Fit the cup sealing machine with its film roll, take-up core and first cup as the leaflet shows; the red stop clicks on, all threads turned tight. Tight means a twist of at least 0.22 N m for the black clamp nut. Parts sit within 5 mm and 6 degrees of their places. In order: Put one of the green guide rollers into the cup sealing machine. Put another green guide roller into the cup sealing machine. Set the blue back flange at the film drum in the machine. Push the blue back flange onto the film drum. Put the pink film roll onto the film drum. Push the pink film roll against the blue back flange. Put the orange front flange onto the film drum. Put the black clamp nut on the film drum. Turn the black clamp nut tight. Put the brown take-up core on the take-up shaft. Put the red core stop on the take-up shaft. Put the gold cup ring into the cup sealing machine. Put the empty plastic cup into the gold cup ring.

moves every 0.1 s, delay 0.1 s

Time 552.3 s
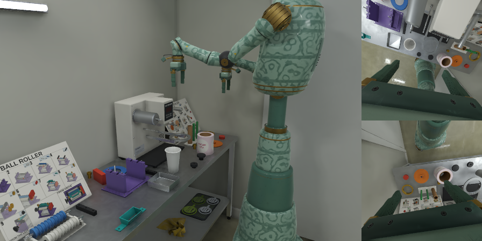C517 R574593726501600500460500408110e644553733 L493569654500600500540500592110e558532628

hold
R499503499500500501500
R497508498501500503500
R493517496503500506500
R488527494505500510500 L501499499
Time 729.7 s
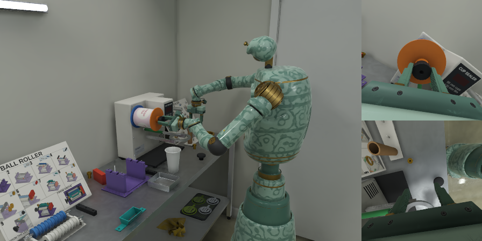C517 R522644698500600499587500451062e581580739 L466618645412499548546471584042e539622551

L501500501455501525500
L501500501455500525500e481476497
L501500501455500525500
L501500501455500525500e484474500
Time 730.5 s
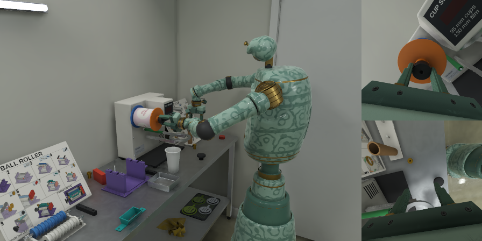C517 R522644698500600499587500451062e581580739 L466618646412499548515594530042e525603550

L501499501455500525500e488473508
L501499500455500525500
L501499500455500525500e491473511
L500499500455500525500
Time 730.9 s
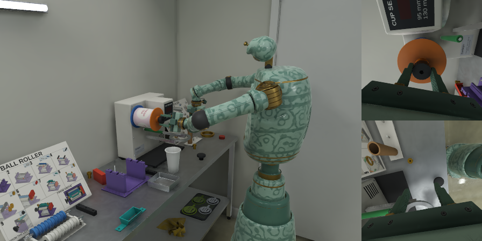C517 R522644698500600499587500451062e581580740 L467618646412500548481592465043e520592552

L501499500507500496500e501505498
hold
hold
hold
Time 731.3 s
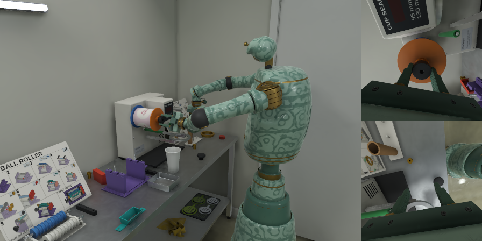C517 R522644698500600499587500451062e581580740 L466618645412500548479590462043e520590553

hold
L501499500502500499492
hold
hold
hold
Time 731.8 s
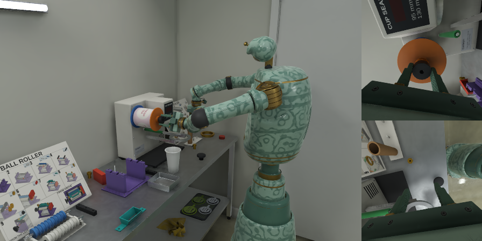C517 R522644698500600499587500451062e581580740 L466618645412500548480591463043e520590553

L501499500500500500500
L501499500498500501500
L501499500496500502500
L501499500495500503500
L501499500494500503500
hold
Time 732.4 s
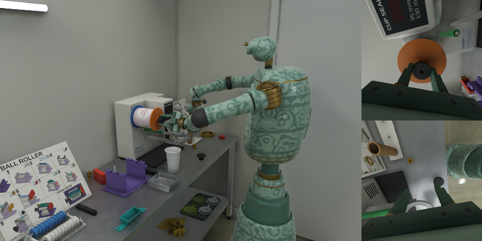C517 R522644698500600499587500451062e581580740 L466618645412500548478589460043e520590553

hold
L501499500496500503500
L501499500492500504500
L501499500491500505500
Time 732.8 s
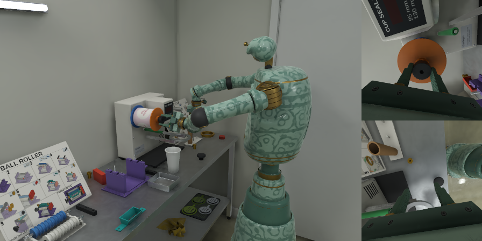C517 R522644698500600499587500451062e581580740 L466618645412500548476587456043e519589553

L501499500492500505500
L501499500494500503500
hold
hold
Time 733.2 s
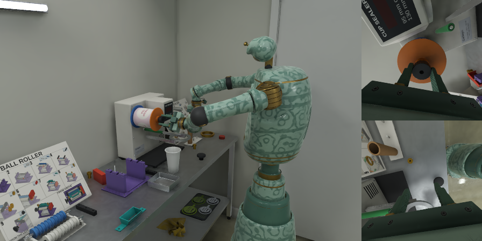C517 R522644698500600499587500451062e581580740 L467618646412500548471580448042e519588554

L501499500495500503504
L501499499490500506500
L501499499487500507500e498490505
L501499500487500507500
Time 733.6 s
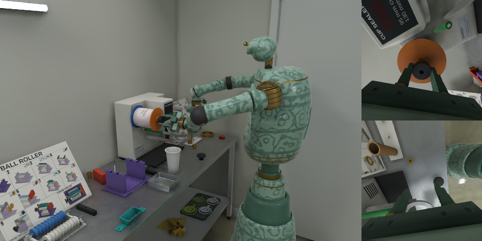C517 R522644698500600499587500451062e581580740 L467618645412500548468575442042e519587554

L501499500491500505500
hold
hold
R506499502500499500500 L501499500499500500524
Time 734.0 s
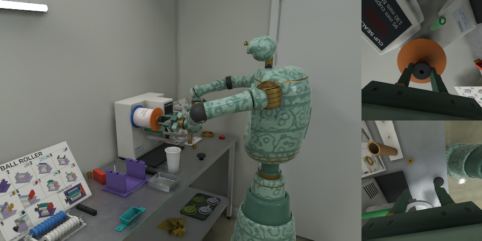C517 R522644698500600499587500451062e581580739 L467618645412500548464566434042e518584555

R512500504500497500497
R519500510500494500500 L504499498
R523500517500491500500 L508500495
R519499526500488500500 L516500490
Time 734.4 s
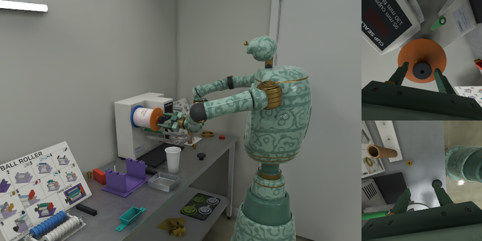C517 R528644701500600499590500457059e588579744 L468618645412500548464566434066e518584554

R510498534500487500500 L525500486
R496497541500486500500 L532501482499500499500e503506482
R484497544500486500500 L534503479499499498500e503505481
R474498543501486500500 L532506478497498494500
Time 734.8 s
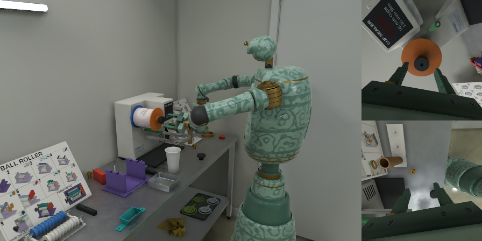C517 R530643714499600499596500473059e594579747 L477618640412501548464565433066e519586549

R470498541501487500500 L527509480495498491500
R469500537501488500500 L523512481493497488500
R471503532501489500500 L520514482492496486500
R479510524501491500500 L519514483492496485500
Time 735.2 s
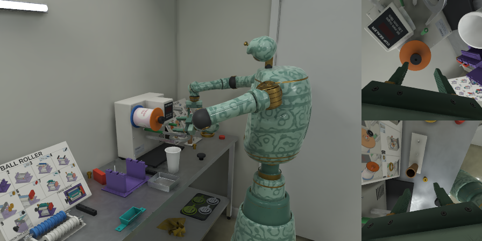C517 R518643731500600498600499492059e589580744 L489622631412515545474565428066e521588541

R486516515501494501500 L519515482492496485500e501498492
R492521507 L520515482491496484500
R497521502 L521514482491496484500
R499516500 L521514482491496485500
